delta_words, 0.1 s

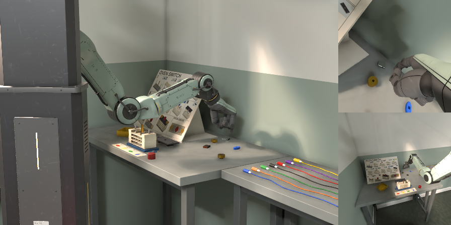R 210 496 2128, 0 100 0, 79 0 62, 0, tips 41 93 113, 37 132 145, 7 48 77, -13 45 71. Base. Camera 545, 0 19 98, 100 0 0

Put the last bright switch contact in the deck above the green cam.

R left 1 tipaway 0t500500500i500499500m500499500r500500500 B500500500
